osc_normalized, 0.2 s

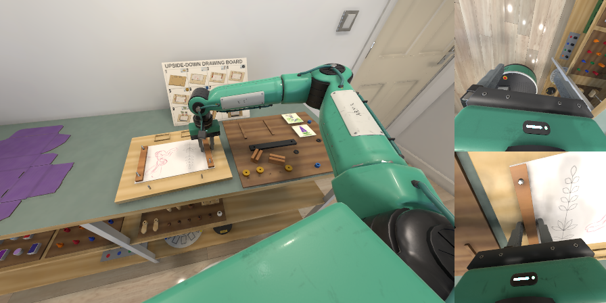R 583 -133 37, 0 0 -100, 15 99 0, 33. L 199 603 44, 0 -1 -100, 98 -19 0, 110. Base. Head -23 46. Camera 126 -30 487, 64 -28 -72, -39 -92 0

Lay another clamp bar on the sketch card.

[0.000, 0.000, 0.000, 0.000, 0.000, 0.000, 0.30, 0.000, 0.000, 0.000, 0.000, 0.000, 0.000, -1.00, 0.000, 0.000, 0.000, 0.000, 0.000]
